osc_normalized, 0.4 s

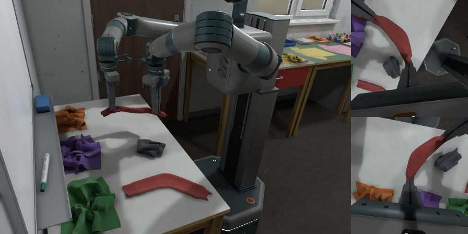R 650 -11 918, 0 1 -100, -1 100 1, 3. L 483 79 917, 0 1 -100, -83 -56 -1, 3. Base. Camera 866 1037 1469, -39 -78 -49, -91 42 5

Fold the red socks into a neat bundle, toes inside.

[0.000, 0.012, 0.000, -0.004, 0.000, 0.000, 0.99, 0.000, 0.013, -0.001, -0.004, 0.000, 0.000, 0.99, 0.000, 0.617, 0.000]
